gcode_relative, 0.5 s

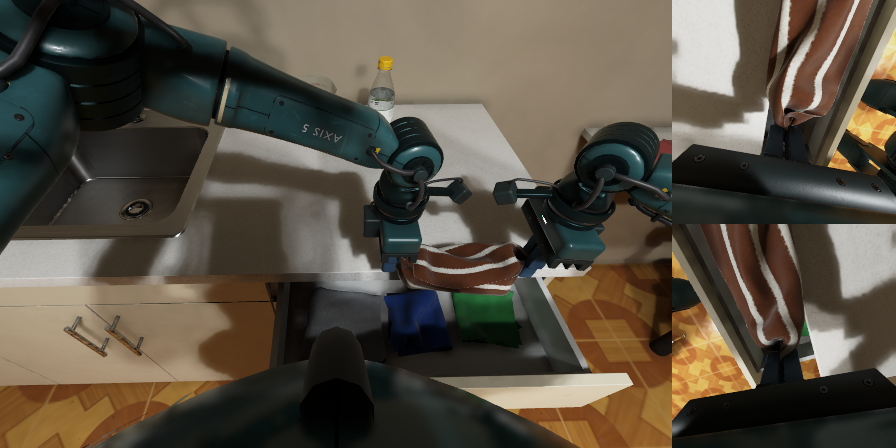R 394 -297 986, 0 3 -100, 100 -7 0, 4. L 406 -83 983, -1 -1 -100, -100 1 1, 4. Base. Head 0 48. Camera 108 0 1403, 67 0 -74, 0 -100 0

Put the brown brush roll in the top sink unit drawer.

T1 G91 G1 X-40.1 Y-39.7 Z-14.9 A0.0 B1.2 C2.4 S4.6
T2 G91 G1 X-48.5 Y-39.1 Z-15.1 A0.1 B1.2 C0.0 S4.9
